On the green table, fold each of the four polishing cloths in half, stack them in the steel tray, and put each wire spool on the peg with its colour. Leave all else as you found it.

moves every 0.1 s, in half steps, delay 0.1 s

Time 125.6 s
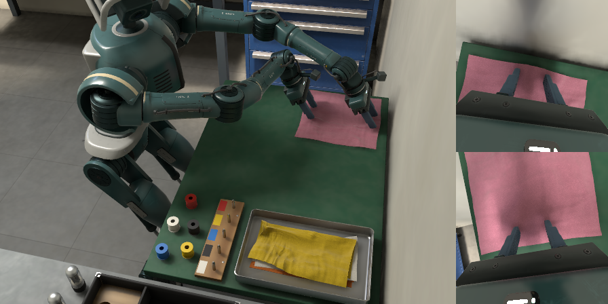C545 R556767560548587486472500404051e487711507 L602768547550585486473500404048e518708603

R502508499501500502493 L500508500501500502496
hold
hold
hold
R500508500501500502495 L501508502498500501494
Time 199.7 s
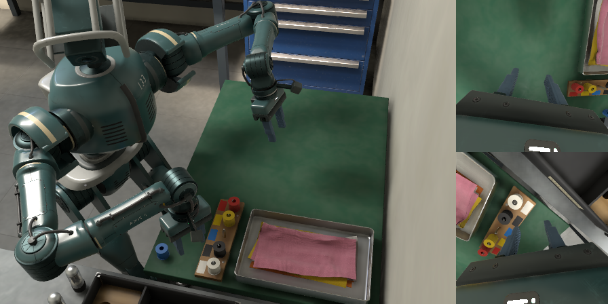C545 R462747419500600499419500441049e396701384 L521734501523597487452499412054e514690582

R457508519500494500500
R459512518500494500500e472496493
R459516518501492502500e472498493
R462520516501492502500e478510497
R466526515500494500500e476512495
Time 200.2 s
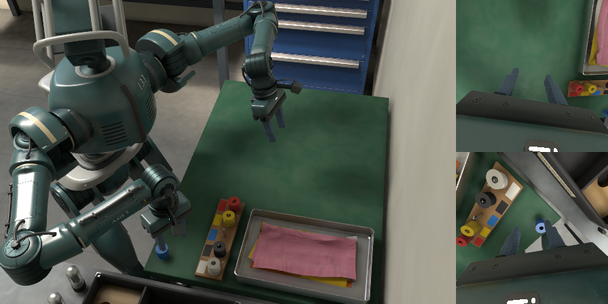C545 R451750423500600500423500437049e389701382 L521734501523597487452499412054e514690582

R472530513e484514499
R479534508
R486534505
R491536504
R494534502
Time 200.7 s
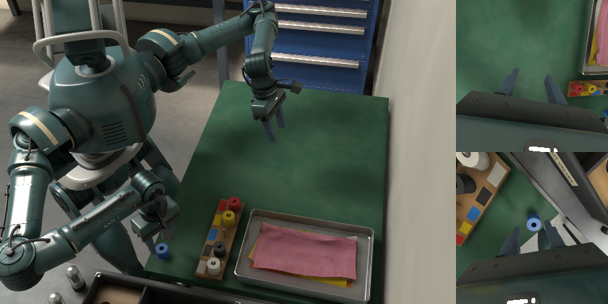C545 R443758427500600500425500434049e384706382 L521734501523597487452499412054e514690582

R497530500
R500526500
R500524500
hold
R500504500
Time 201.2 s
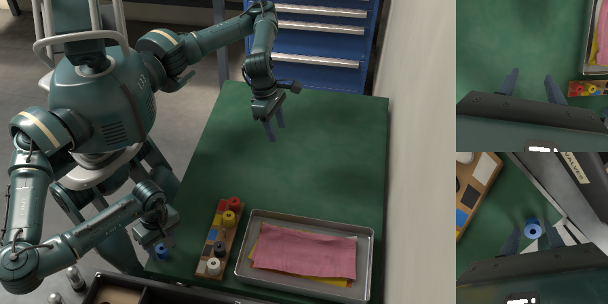C545 R442767427500600500425500434049e383710382 L521734501523597487452499412054e514690582

hold
hold
R500500500500500500496
hold
R500500500500500500496
hold
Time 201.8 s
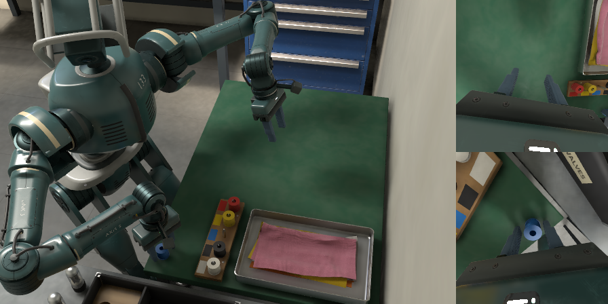C545 R442767427500600500425500434045e383710382 L521734501523597487452499412054e514690582

R500500500500500500496
hold
R500498500500500500496
hold
R501500502500500500496
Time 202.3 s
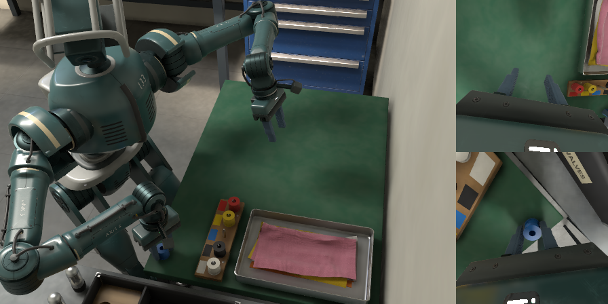C545 R442767427500600499425500434034e383710382 L521734501523597487452499412054e514690582

hold
R500500500500500500496
hold
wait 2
R500490500
R500480500
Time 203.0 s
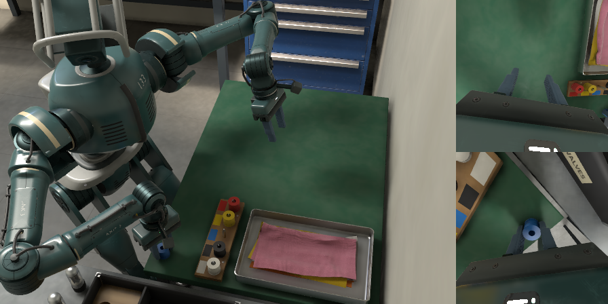C545 R442767427500600500425500434031e383710382 L521734501523597487452499412054e514690582

R500474500
R500470500
R503466500500502500500
R506462501500504500500
R512462503501504502500
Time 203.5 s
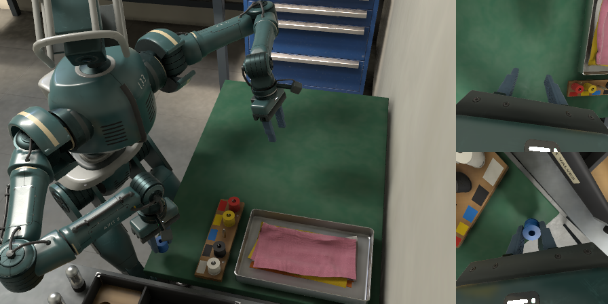C545 R443759427500600500424500435031e384707382 L521734501523597487452499412054e514690582

R521464505500504500500
R528468507500506500500e531478505
R533472508500506500500
R540480510500504500500
R543486511500504500500
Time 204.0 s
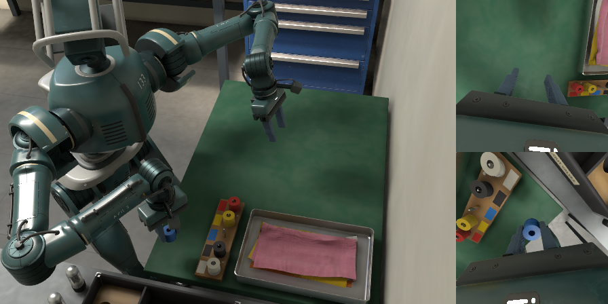C545 R450750429500600500421500438031e391702382 L521734501523597487452499412054e514690582

R546490511500506500500
R547494513499506498500
R547496513499506498500
R547498513500506500500
R547502513
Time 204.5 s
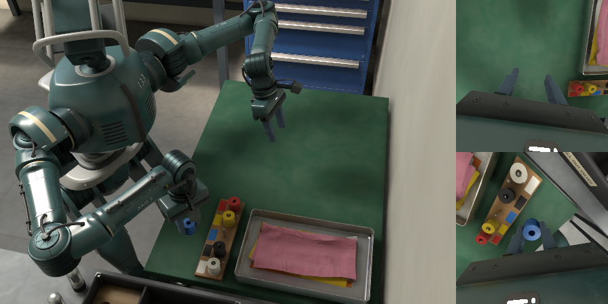C545 R462748432500600500418499443031e403701386 L521734501523597487452499412054e514690582

R544504512499504498500
R541504512500506497500
R540506510502506499500
R539508509500504500500
R537510510500504500500
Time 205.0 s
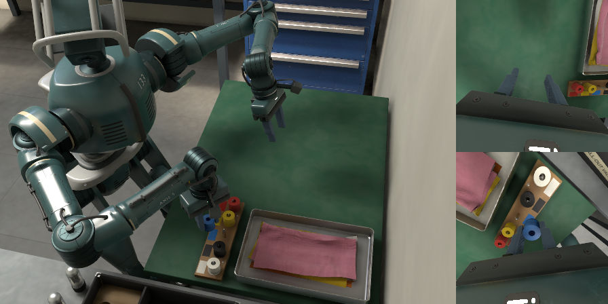C545 R474749435500600500415500447031e413701391 L521734501523597487452499412054e514690582

R532510509
R526512508
R519516506
R512518503
R506512501
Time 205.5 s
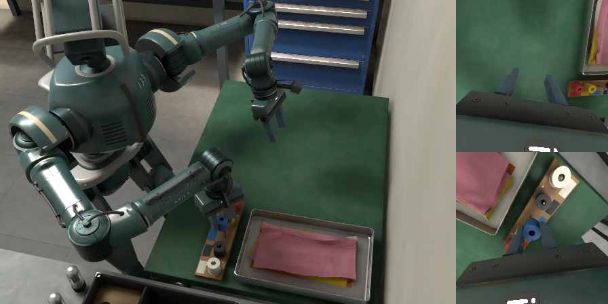C545 R481752437500600500415500448031e420703396 L521734501523597487452499412054e514690582

R503504500
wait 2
R499502498
R499506498
R500508500
R500510500
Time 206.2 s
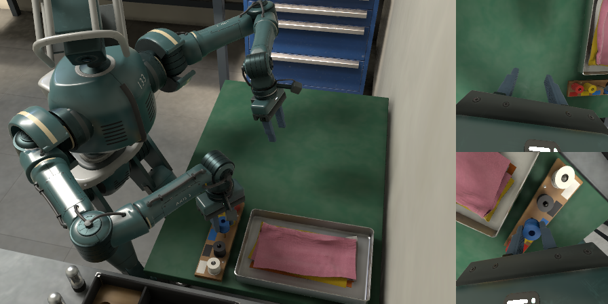C545 R482754437500600500415500448031e420704396 L521734501523597487452499412054e514690582

R500512500
R500514500e500500500
R500516500
R500516500
R500518500
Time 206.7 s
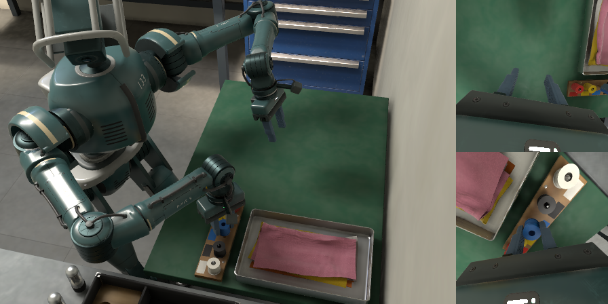C545 R482758437500600500415500448031e420705396 L521734501523597487452499412054e514690582

R500518500
R500516500
R500514500
R500512500
R500510500
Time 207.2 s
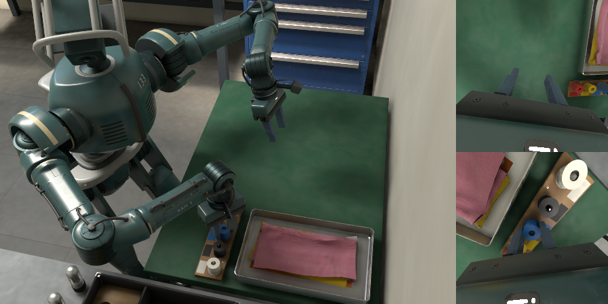C545 R482762437500600500415500448031e420707396 L521734501523597487452499412054e514690582

R500508500
R500506500
hold
hold
R500502500500500500515
hold
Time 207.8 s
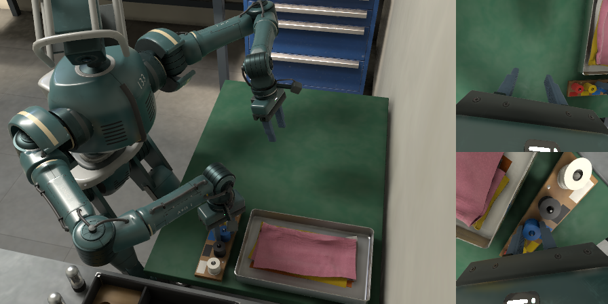C545 R482764437500600500415500448031e420708396 L521734501523597487452499412054e514690582

hold
hold
hold
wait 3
R500492500
R500482500
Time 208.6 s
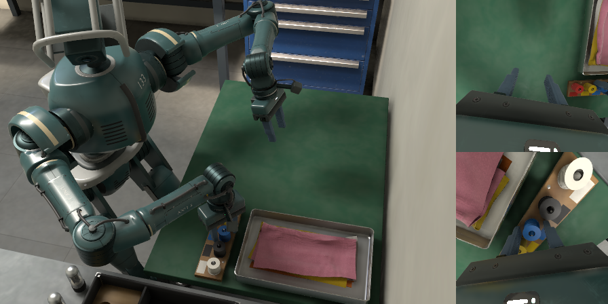C545 R482764437500600500415500448046e420708396 L521734501523597487452499412054e514690582

R500476500
R500474500
R500472500
R499468498500500500503
R499466498497498500500
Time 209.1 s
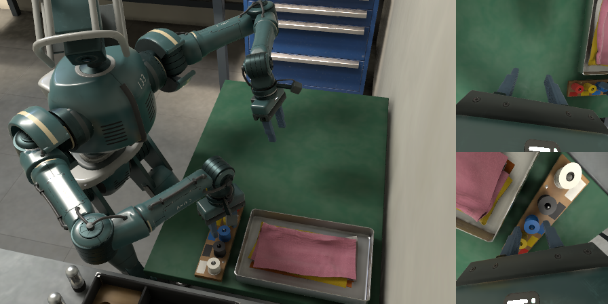C545 R482758437500600500415500448046e420705396 L521734501523597487452499412054e514690582

R498464501496496498509
R500462503494494495500
R498462501491492492506e498470497
R496462501488490491500
R494462502488488491507
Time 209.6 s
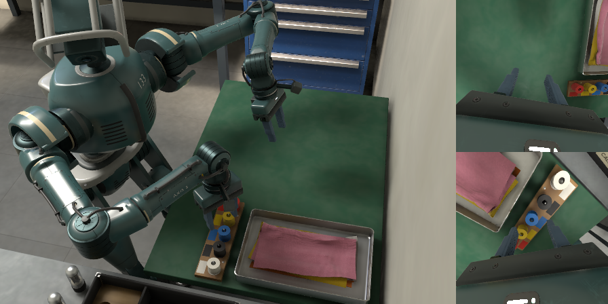C545 R482749437503600496417501445060e420699396 L521734501523597487452499412054e514690582

R492464503488488491500
R491464504488490491506
R490464507488490491500
R489466506491490492506
R488470507491490492500
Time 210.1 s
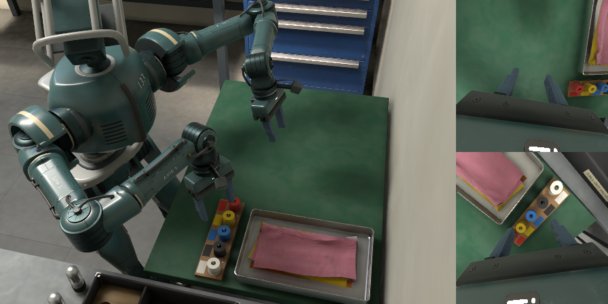C545 R480737438514598485424501436074e419692395 L521734501523597487452499412054e514690582

R488472507490492493505
R486474508491492494500
R486478508492492493503
R485482506494494495500
R486486505495494496500
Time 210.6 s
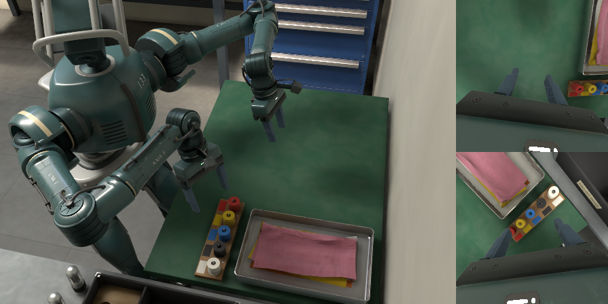C545 R476730440521595479429500430088e417688395 L521734501523597487452499412054e514690582

hold
R498498501
hold
hold
hold
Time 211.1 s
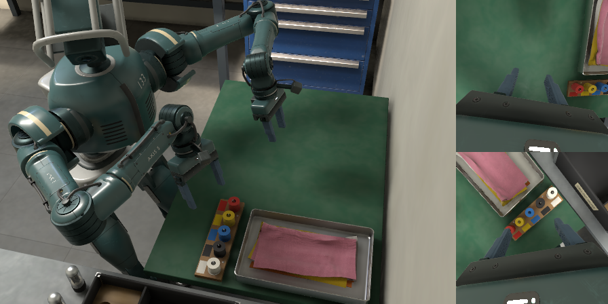C545 R474728441524594476431500427088e417686395 L521734501523597487452499412054e514690582

hold
hold
hold
hold
hold
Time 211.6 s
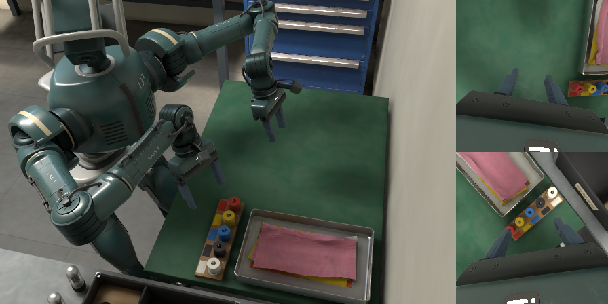C545 R474728441524594476431500427088e417686395 L521734501523597487452499412054e514690582

done
